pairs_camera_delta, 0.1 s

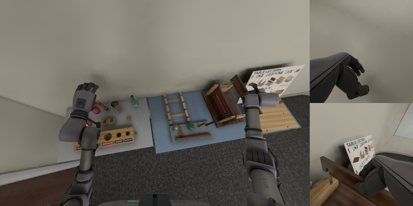R 654 -66 734, -9 0 100, 94 -33 9, 5, tips 16 35 123, 21 57 126, 5 54 125, -11 52 122, -29 50 108. L -316 -59 546, -17 -46 87, -30 87 40, 36, tips 15 -22 124, 23 -72 125, 5 -72 125, -13 -72 122, -34 -73 109. Base. Head 0 67. Camera 865, 0 -39 -92

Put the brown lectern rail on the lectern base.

R: position x=-2 y=+3 z=+5 rotation rx=+0.5 ry=+0.7 rz=-0.9 grip=-5 thumb thumb_x=+5 thumb_y=+42 thumb_z=-25 index index_x=-2 index_y=-26 index_z=-14 middle middle_x=+0 middle_y=-12 middle_z=-7 ring ring_x=+1 ring_y=-8 ring_z=-4 little little_x=+0 little_y=-1 little_z=+0 | L: position x=+0 y=+0 z=+0 grip=+1 thumb thumb_x=+0 thumb_y=+0 thumb_z=+0 index index_x=+0 index_y=+0 index_z=+0 middle middle_x=+0 middle_y=+0 middle_z=+0 ring ring_x=+0 ring_y=+0 ring_z=+0 little little_x=+0 little_y=+0 little_z=+0 | base forward=+0 left=+0 turn_left=+0.0 | head pan=+0.1 tilt=+0.0
